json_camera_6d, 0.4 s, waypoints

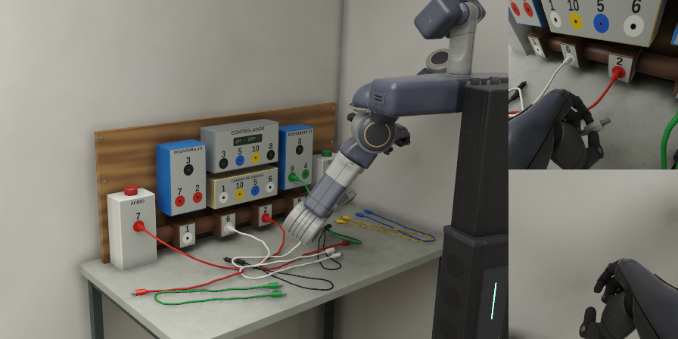R 486 -72 2105, 28 69 67, 75 -59 29, 13, tips 17 27 106, 17 67 107, 6 43 74, -10 40 66, -21 39 59. L 160 200 2033, 1 69 72, 100 2 -4, 1, tips 18 -37 105, 18 -60 108, 6 -46 62, -10 -44 55, -22 -43 50. Base. Camera 769, 1 -97 -26
{"right": {"position": [0.486, -0.072, 2.105], "rotation": [-0.596, -0.419, 0.685, 0.752, -0.591, 0.292], "gripper": 0.013, "thumb": [0.017, 0.027, 0.106], "index": [0.017, 0.067, 0.107], "middle": [0.006, 0.043, 0.074], "ring": [-0.010, 0.040, 0.066], "little": [-0.021, 0.039, 0.059]}, "left": {"position": [0.160, 0.200, 2.033], "rotation": [0.045, -0.719, 0.694, 0.999, 0.023, -0.042], "gripper": 0.001, "thumb": [0.018, -0.037, 0.105], "index": [0.018, -0.060, 0.108], "middle": [0.006, -0.046, 0.062], "ring": [-0.010, -0.044, 0.055], "little": [-0.022, -0.043, 0.050]}, "base": [0.000, 0.000, 0.000]}

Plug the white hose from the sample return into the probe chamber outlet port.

{"right": {"position": [0.486, -0.072, 2.105], "rotation": [-0.596, -0.419, 0.685, 0.752, -0.591, 0.292], "gripper": 0.013, "thumb": [0.017, 0.027, 0.106], "index": [0.017, 0.067, 0.107], "middle": [0.006, 0.044, 0.075], "ring": [-0.010, 0.040, 0.066], "little": [-0.021, 0.039, 0.059]}, "left": {"position": [0.159, 0.249, 2.046], "rotation": [0.043, -0.718, 0.695, 0.999, 0.021, -0.040], "gripper": 0.000, "thumb": [0.020, -0.049, 0.099], "index": [0.021, -0.046, 0.101], "middle": [0.006, -0.046, 0.062], "ring": [-0.011, -0.044, 0.055], "little": [-0.022, -0.042, 0.050]}, "base": [0.000, 0.000, 0.000]}
